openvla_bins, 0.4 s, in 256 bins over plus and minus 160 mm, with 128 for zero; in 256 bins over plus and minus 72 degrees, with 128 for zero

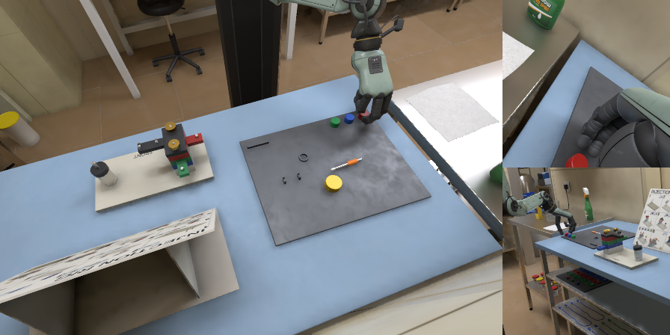R 326 -165 750, 4 53 85, 18 83 -53, 35, tips 20 29 149, 31 83 150, 8 83 150, -13 48 80. Base. Camera 600, -4 -53 -85

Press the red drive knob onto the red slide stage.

128 130 132 128 128 128 67 128 131 128 128 126 128 128 125 128 128 128 128 128 128 128
